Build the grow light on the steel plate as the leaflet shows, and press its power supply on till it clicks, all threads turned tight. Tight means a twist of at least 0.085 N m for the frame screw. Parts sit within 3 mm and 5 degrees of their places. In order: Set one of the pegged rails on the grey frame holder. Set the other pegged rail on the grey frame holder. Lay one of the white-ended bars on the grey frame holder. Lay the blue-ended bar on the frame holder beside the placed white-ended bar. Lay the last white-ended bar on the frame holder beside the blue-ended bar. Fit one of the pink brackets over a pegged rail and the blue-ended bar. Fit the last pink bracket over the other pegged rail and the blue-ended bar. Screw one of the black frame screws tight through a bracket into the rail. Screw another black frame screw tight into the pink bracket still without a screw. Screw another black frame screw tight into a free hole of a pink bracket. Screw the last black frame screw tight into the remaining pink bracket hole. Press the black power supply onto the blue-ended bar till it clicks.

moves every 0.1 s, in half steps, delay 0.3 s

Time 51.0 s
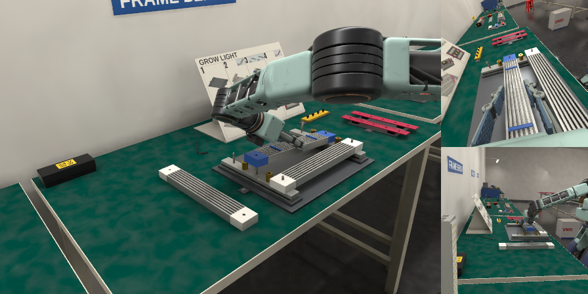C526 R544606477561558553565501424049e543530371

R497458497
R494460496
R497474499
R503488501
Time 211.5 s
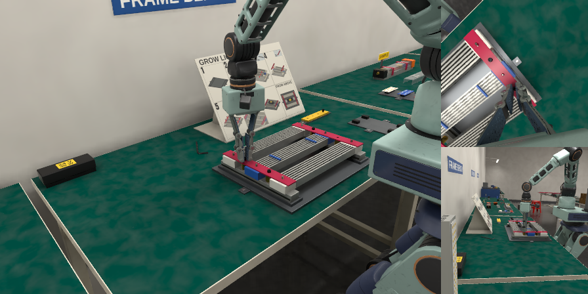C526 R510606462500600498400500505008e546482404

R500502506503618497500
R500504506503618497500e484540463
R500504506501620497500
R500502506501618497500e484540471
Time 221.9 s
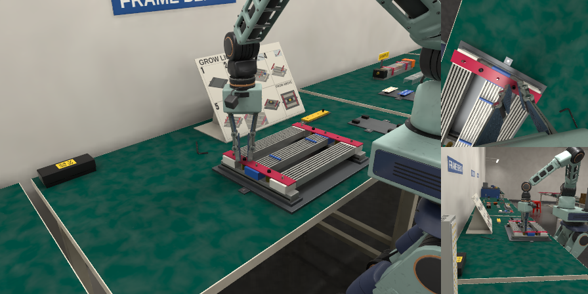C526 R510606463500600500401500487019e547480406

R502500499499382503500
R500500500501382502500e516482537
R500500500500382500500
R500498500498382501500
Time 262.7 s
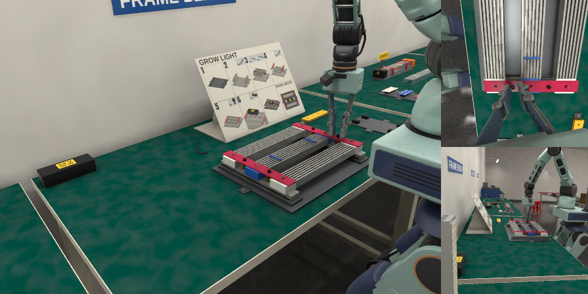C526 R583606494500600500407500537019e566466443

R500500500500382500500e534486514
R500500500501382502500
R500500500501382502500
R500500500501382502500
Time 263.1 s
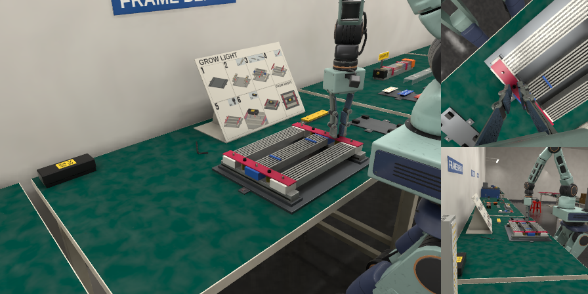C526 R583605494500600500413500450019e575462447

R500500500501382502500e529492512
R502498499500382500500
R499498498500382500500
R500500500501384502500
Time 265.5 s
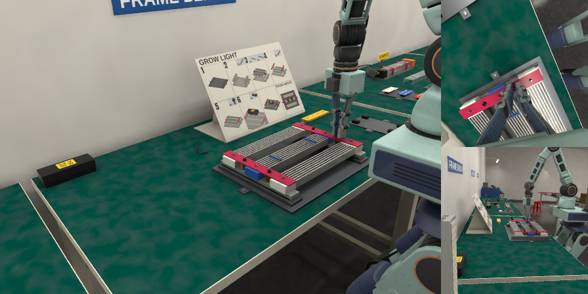C526 R583606494500600500524500403008e584460451

R494500506500622500500e457514484
R494500506502620499500e453516484
R494500508501620497500e455516483
R494500508501620497500e455520483
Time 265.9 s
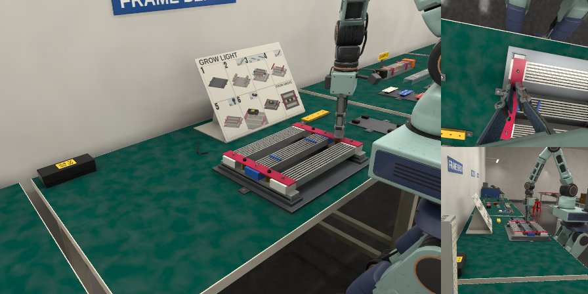C526 R583606493500600499431499428008e576462448

R497500509502622499500e455522483
R497500509502622499500e452524482
R497500509501622497500
R499500509501622497500
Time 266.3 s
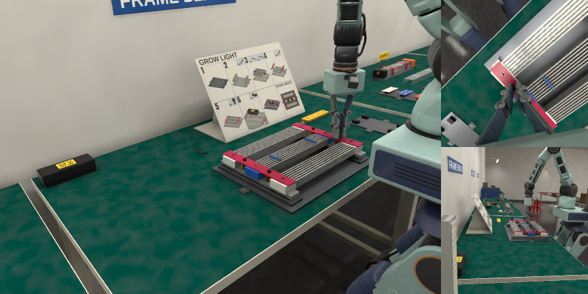C526 R583606493501600499400500497008e567466444

R499500509501622497500e450534481
R501500508501620497500e447538479
R501502508501620496500
R501502508501622496500
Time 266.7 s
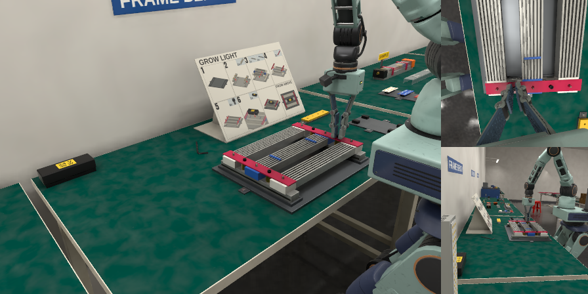C526 R583606493499600499445501584008e557472440

R502502506501622496500e457542483
R502500506501620497500
R501500504501620497500e462544485
R501500504499620498500
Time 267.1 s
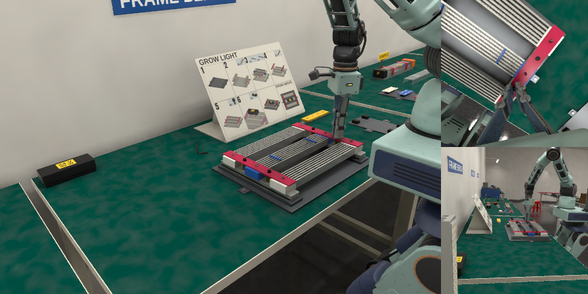C526 R582606494500600499520501598008e548480437

R501500504499620496500
R499500503499620498500e468542487
R499500503499610498500
R499500503499570498500
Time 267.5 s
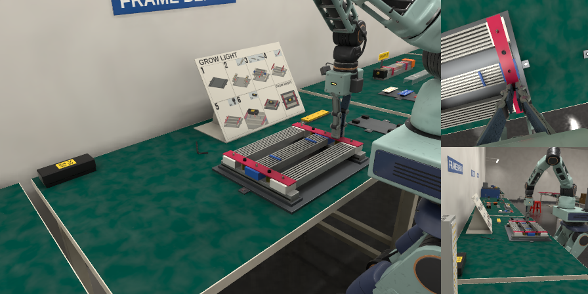C526 R583606494500600500590501544008e541488434

R497500503500524500500
hold
hold
R497500503500500500510
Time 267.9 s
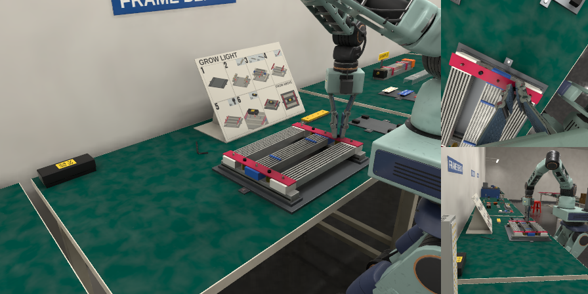C526 R583606494500600500598500482008e537493433

hold
hold
hold
hold
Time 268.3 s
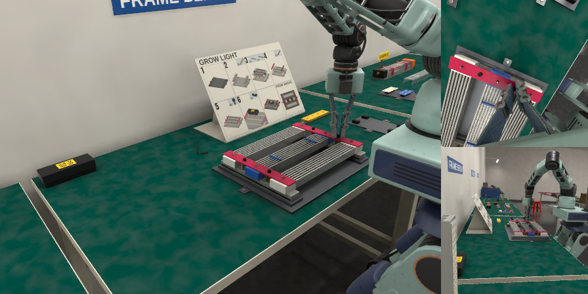C526 R583606494500600499598500481008e537493433

hold
R500502500
hold
R500500500502472499500
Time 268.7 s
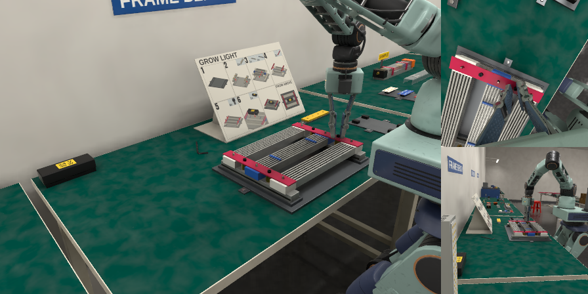C526 R582606494500600500598500481018e537493433

R500496500503424501500e515478499
R500496500501390502500
R502498499500382500500
R500498500501382502500e530462509
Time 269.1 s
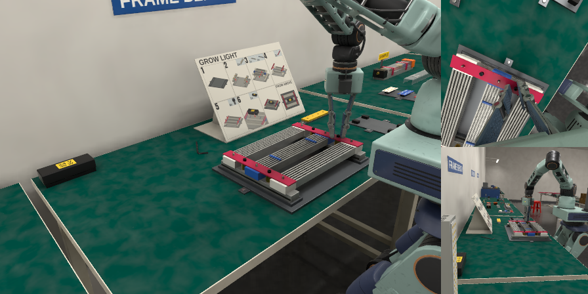C526 R582606494500600500600500497019e538491433

R500498500501382502500
R500500500501380502500
R499500498501380502500
R500500500501382502500e536464514
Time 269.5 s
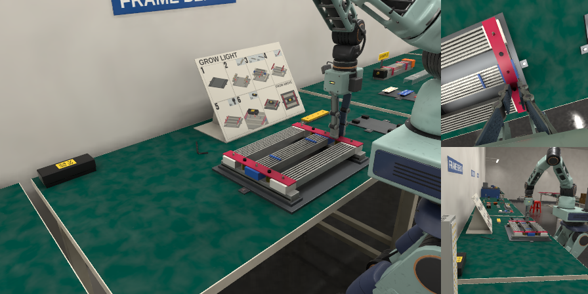C526 R583605494500600500557500582019e545483435

R500498500503382501500
R500498500503380501500
R499500498501380502500
R500500500500382500500e542472518
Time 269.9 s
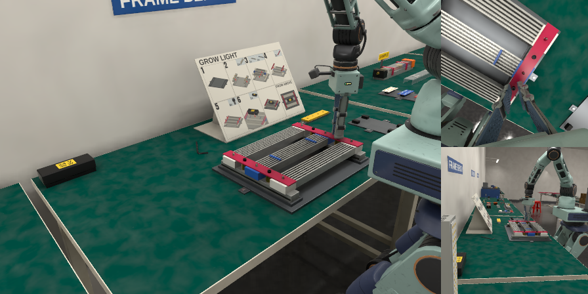C526 R583605494500600500482500598019e554474438

R500500500500382500500
R500500500501382502500
R500498500501384502500e545478515
R500498500501380502500
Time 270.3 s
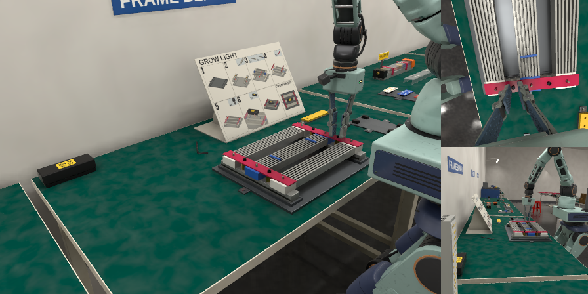C526 R583605494500600500411500547019e564467443

R500500500501380502500
R502500499501382502500
R500500500500382500500e533490512
R500500500500382500500
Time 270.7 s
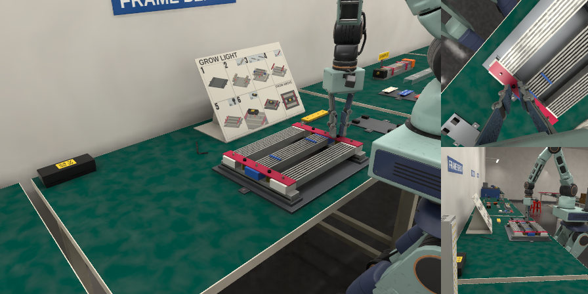C526 R583605494500600500413500450019e575462447

R500500500501380502500
R502498499501382502500
R500498500501384502500e526494510
R500500500500382500500
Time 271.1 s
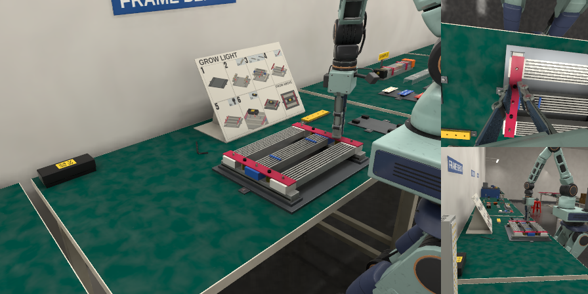C526 R583605494500600500485500401019e583460450

R500500500500382500500
R500502500501382502500
R500506500499382503500
R502506499498408501500
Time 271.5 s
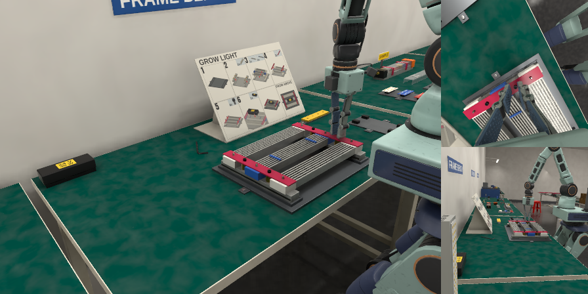C526 R583605494501600500559500420019e589458452

R500504500500458500500
R499500498501490502482
hold
hold
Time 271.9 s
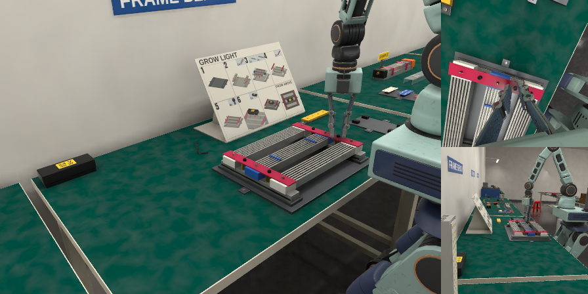C526 R583606495501600500598500482018e593458455

hold
hold
hold
R498502501500526500500
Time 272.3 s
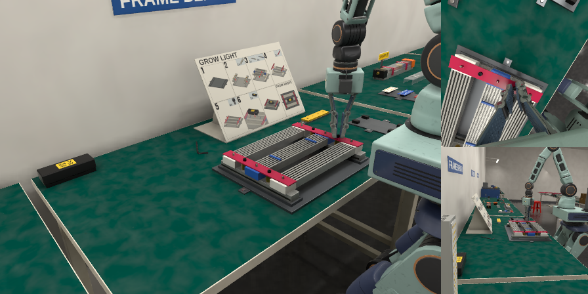C526 R583606494500600500598500482009e594458455

R498502501499574498500e474504492
R498502501499608498500
R496502501499620498500
R496502501499620498500
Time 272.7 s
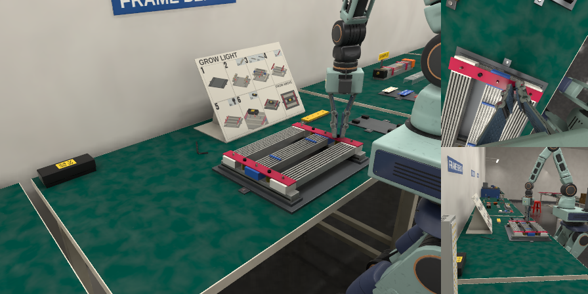C526 R583606494500600500591500458008e592458454

R496502501499620498500e462508487
R494502502502620499500
R495502504501620497500
R495502504499620498500
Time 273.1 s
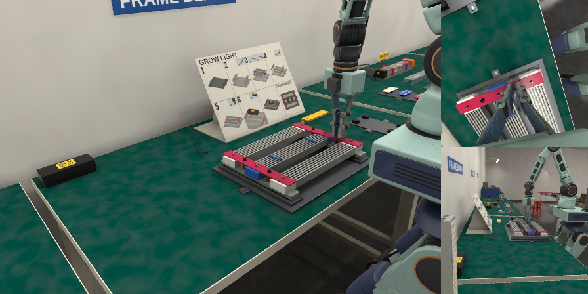C526 R583606494500600499524499403008e585460451

R494502506500620500500e458514486
R494502506502620499500
R494502506501620497500
R494502508502620499500
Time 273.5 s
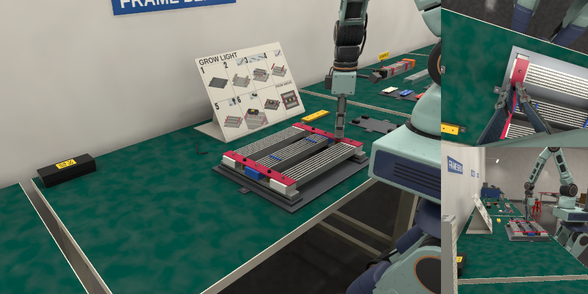C526 R583606494500600499439499421008e577462448

R496502508502622499500e453522486
R496502508502620499500
R497502509501618497500
R499502509501620497500e448534483
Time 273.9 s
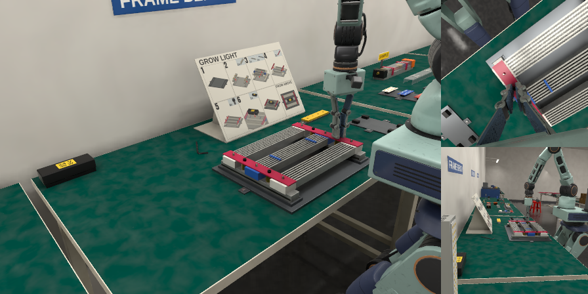C526 R583606493500600499401500487008e568465444

R499502509501620497500e446536482
R499502509501620497500e448538483
R501504508501622497500e450540483
R500504506501620497500e455540483
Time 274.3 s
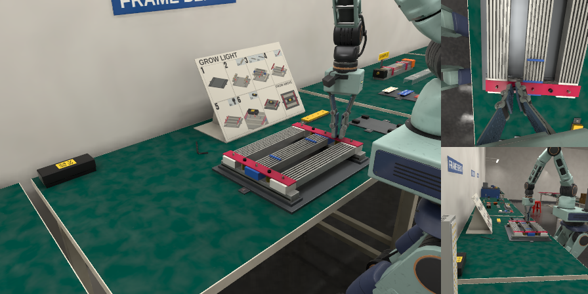C526 R583606493500600499435501576008e558471440

R500504506501622497500
R500504506499622496500
R500504506499620496500e458544488
R501504504499620498500
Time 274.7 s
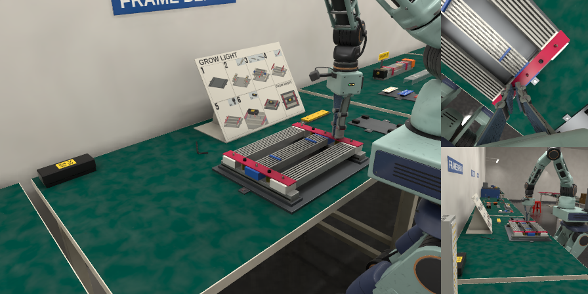C526 R583606494499600500520500598008e549479437

R499504504501620497500e465542488
R499504504499620498500
R499504503499620498500e470544491
R499502503499592498500
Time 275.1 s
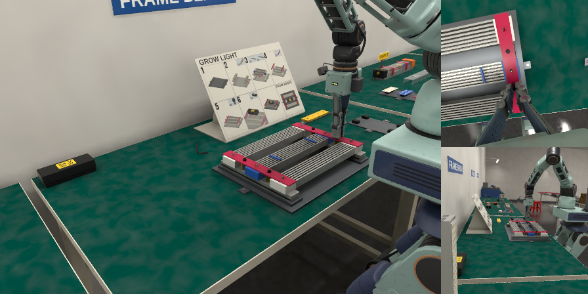C526 R583606494500600500589500545008e541487434

R497502503499546498500
hold
hold
R497502503501500502510
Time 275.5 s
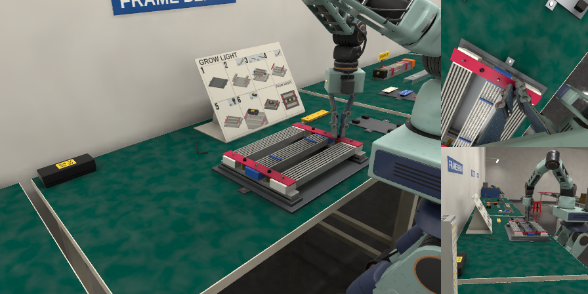C526 R583606494501600500598499483008e537494433

hold
hold
hold
R501504502502492499500
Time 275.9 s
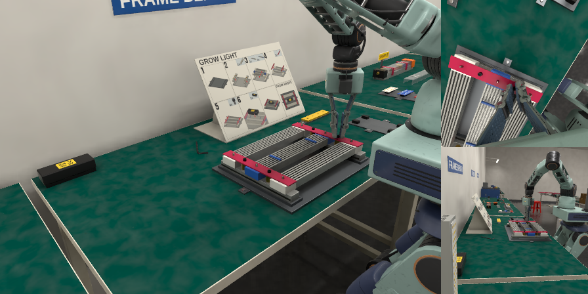C526 R583606494500600500598500482012e537493433

R501500502502450499500
R501496502501406502500e518470505
R500494500501386502500
R500496500501382502500
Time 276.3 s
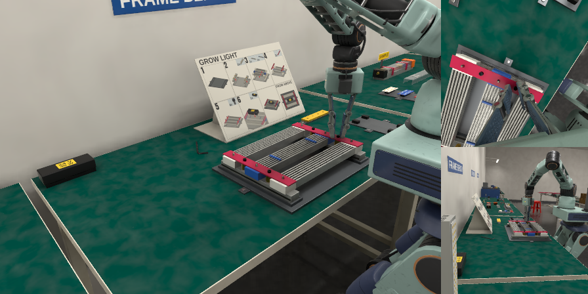C526 R583606494500600500600500498018e538492433

R500498500501380502500e530462509
R500500500501380502500
R500500500503380501500
R500500500503380501500e538460513
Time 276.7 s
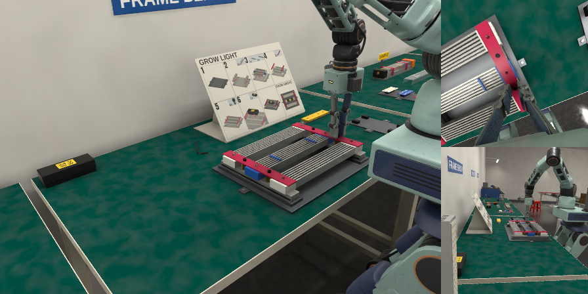C526 R583605494500600500566500575018e544484435

R500500500501382502500
R499500498501382502500
R500500500501380502500
R500498500500382500500e542472514
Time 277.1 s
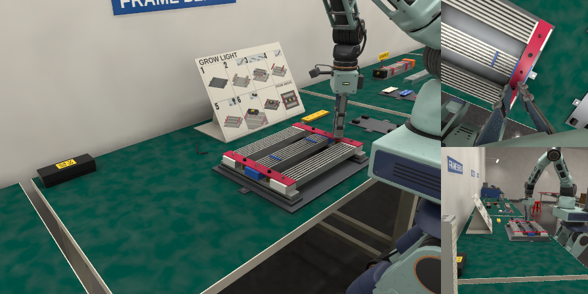C526 R583605494500600500493500600018e553475438

R500498500500382500500
R499500498501382502500
R500500500501382502500e545476517
R500500500501382502500
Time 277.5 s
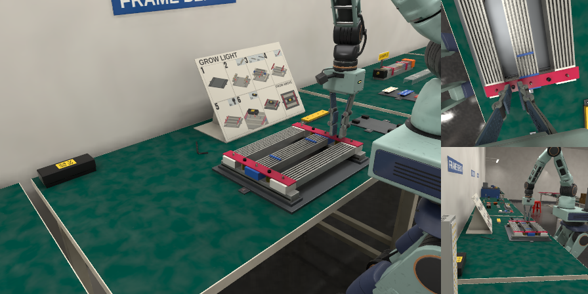C526 R583605494500600500417500556018e563468442

R500500500501382502500
R502500499501382502500e538484515
R502498499501382502500
R500498500500382500500
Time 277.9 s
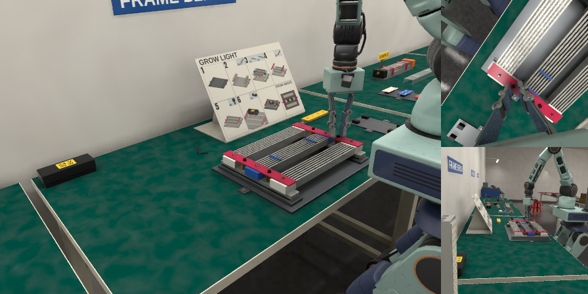C526 R582605494500600500404500471018e574463446

R500500500500382500500
R500500500501382502500
R500500500501382502500
R500500500501384502500e526494510
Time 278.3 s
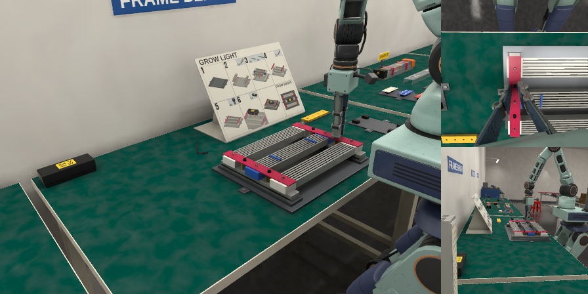C526 R583605494501600500474500403018e581460449

R500500500500382500500
R500500500500382500500
R502504499499382503500
R502508499499390503500
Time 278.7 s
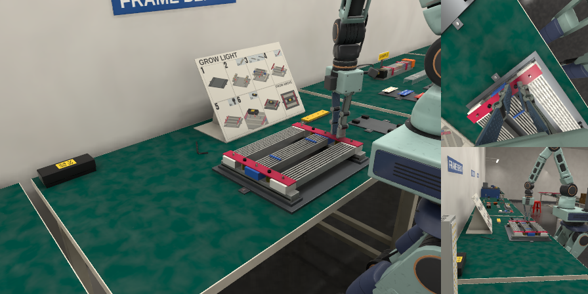C526 R582605494501600500559500420018e588458452

R500506500501434502500
R500502500500476500482
hold
hold
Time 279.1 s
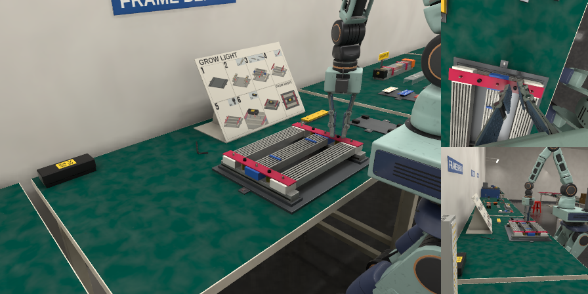C526 R583606494500600500597500478018e593458455

hold
hold
hold
R498500501500508500500
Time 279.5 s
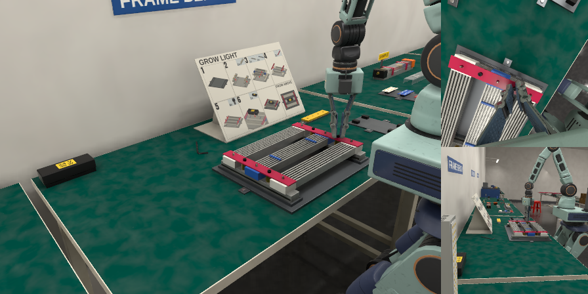C526 R583606494500600500598500482009e593458455

R498500501500550500500
R498500501500596500500
R497500499499616498500
R496500499499620498500e465504484
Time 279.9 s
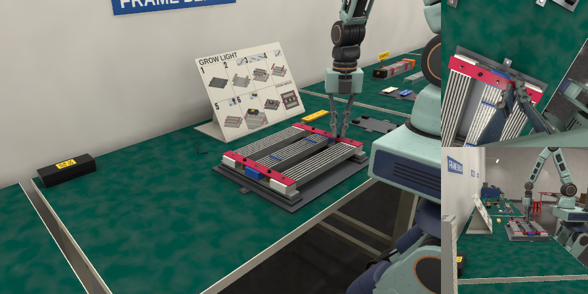C526 R583606494500600500594500467008e593458455

R496500501499620498500
R494500502501620497500
R494500502501620497500
R493500504500620500500e464508486
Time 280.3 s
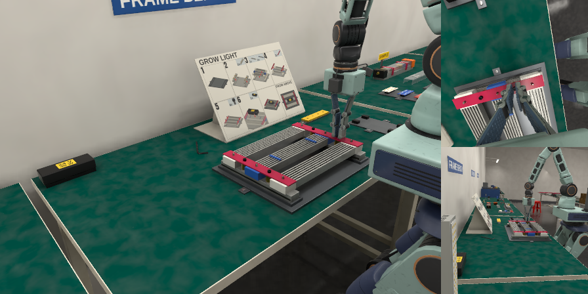C526 R583606494500600500545500411008e586459452

R493500504500620500500e462510487
R494500506502618499500e460512486
R494500506502622499500
R494500508502622499500
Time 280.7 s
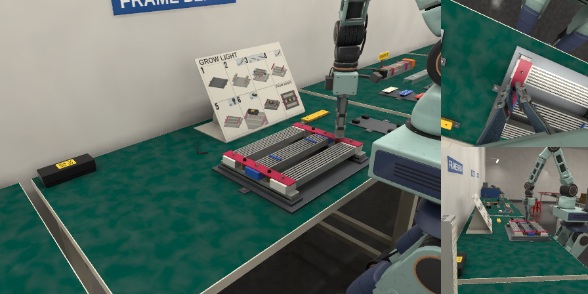C526 R583606494500600499458499409008e579461449

R494500508501620497500
R495500510501620497500e452522482
R497502509502620499500e450526483
R497502509502620499500e452528482
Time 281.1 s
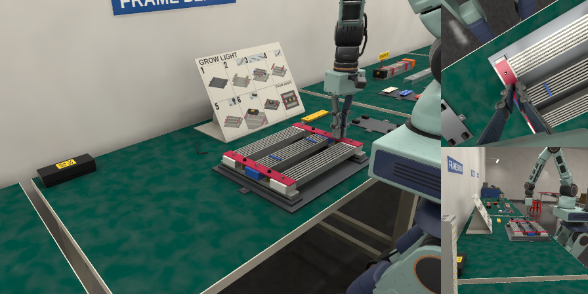C526 R583606493500600499403500476008e570464446

R499502509501620497500e451530480
R499502509501622497500e450534481
R501502508501620497500e450534483
R501502508501622496500e451538484
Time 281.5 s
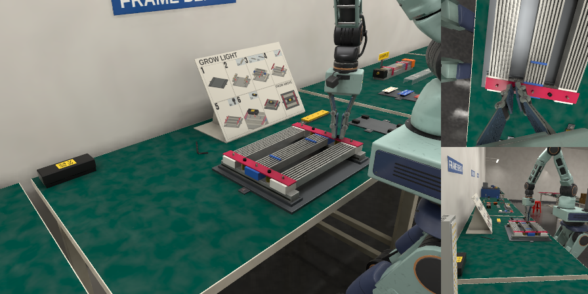C526 R583606493499600499421500561008e560470441

R501502508501622496500e453540484
R502502506501620497500e457540484
R502502506501622497500
R501502504499620496500e460542486
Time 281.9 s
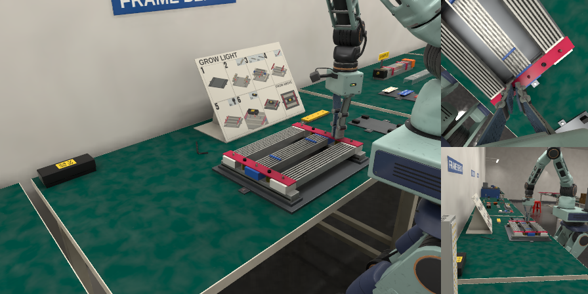C526 R582606494500600499498501600008e550477438

R501502504499620496500
R501502502499620498500e467542488
R501502502499620498500
R499502503499612498500
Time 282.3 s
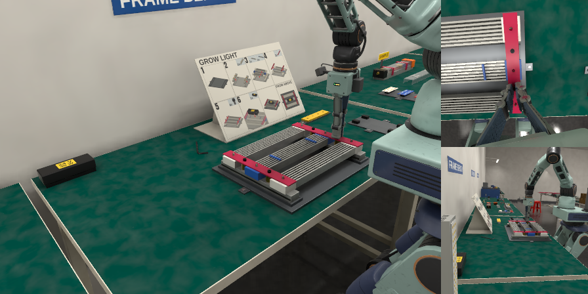C526 R583606494500600500584500555008e543486435

R499502503499572498500
hold
R496502501500506500500
hold
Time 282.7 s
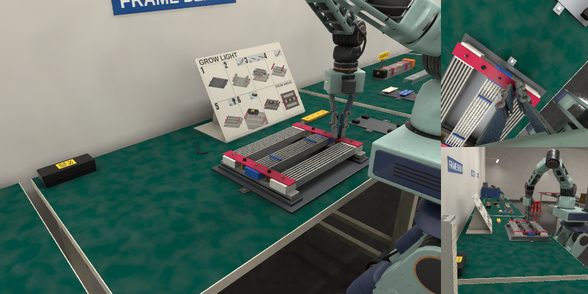C526 R583606494500600500599500487008e538492433

hold
R496502501500500500510
hold
hold
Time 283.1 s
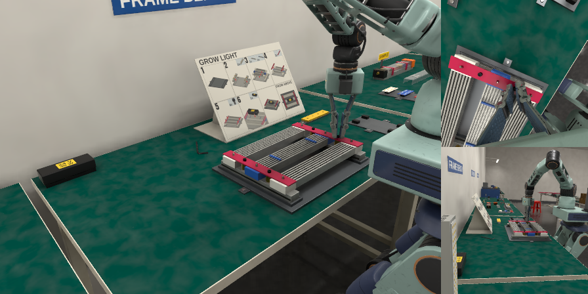C526 R583606494500600500598500482008e538492433

hold
R500502500500494500500e498504501
R500498500501454502500e507490502
R500494500501412502500
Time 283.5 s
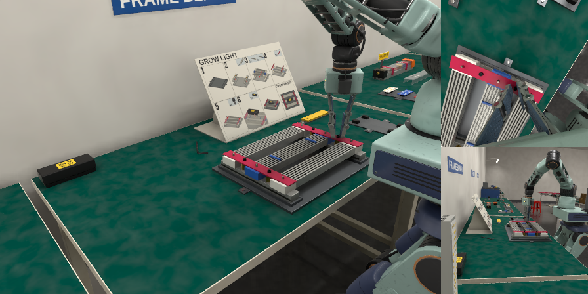C526 R583606494500600500598500482017e538492433

R500494500501392502500
R500498500501388502500e526464510
R500500500501388502500
R500500500501390502500
